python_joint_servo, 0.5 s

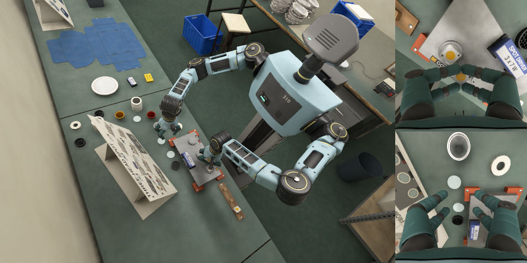R joints 54 32 -55 86 -122 100 41, 525 -179 102, 1 0 -100, -100 -1 -1, 46, tips 19 -31 131, 19 31 131, -19 31 131, -19 -31 131. L joints 88 21 -111 103 -98 69 39, 396 32 63, 0 0 -100, 71 -71 0, 0, tips 19 7 109, 19 -8 109, -19 -9 109, -19 8 109. Torso joints 728. Base. Camera 783 243 944, -40 -36 -84, -85 49 19
right.servo_j([0.944, 0.556, -0.957, 1.494, -2.123, 1.737, 0.716])
right.gripper.move(0.046)
right.move_thumb(0.019, -0.031, 0.131)
right.move_index(0.019, 0.031, 0.131)
right.move_middle(-0.019, 0.031, 0.131)
right.move_ring(-0.019, -0.031, 0.131)
left.servo_j([1.532, 0.368, -1.940, 1.802, -1.708, 1.210, 0.684])
left.gripper.move(0.000)
left.move_thumb(0.019, 0.007, 0.109)
left.move_index(0.019, -0.008, 0.109)
left.move_middle(-0.019, -0.009, 0.109)
left.move_ring(-0.019, 0.008, 0.109)
torso.move(0.728)
base.move(0.000, 0.000, 0.000)

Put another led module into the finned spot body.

right.servo_j([0.941, 0.556, -0.958, 1.492, -2.124, 1.733, 0.716])
right.move_thumb(0.019, -0.032, 0.131)
left.servo_j([1.495, 0.172, -1.919, 1.622, -1.682, 1.209, 0.701])
left.move_thumb(0.019, 0.005, 0.108)
left.move_index(0.019, -0.003, 0.106)
left.move_middle(-0.019, -0.004, 0.106)
left.move_ring(-0.019, 0.004, 0.106)
torso.move(0.730)
